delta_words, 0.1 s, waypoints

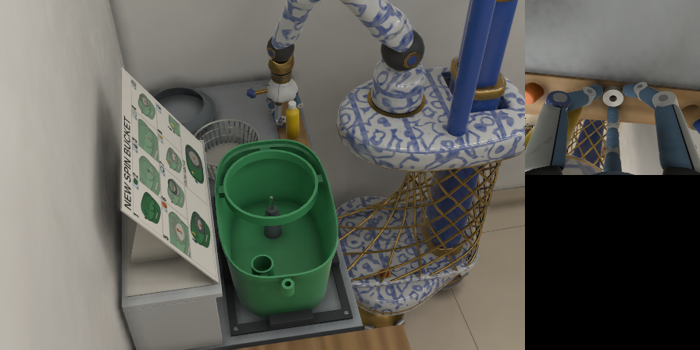R 3 1362 1536, 0 100 -1, 26 1 96, 33, tips 0 -24 146, 22 13 147, -21 13 147. Base. Camera 1386, -3 72 69, 100 4 0

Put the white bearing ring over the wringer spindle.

R right 1 down 3 tipaway 0 close 9t500505500i495497500m504497500 B501500501
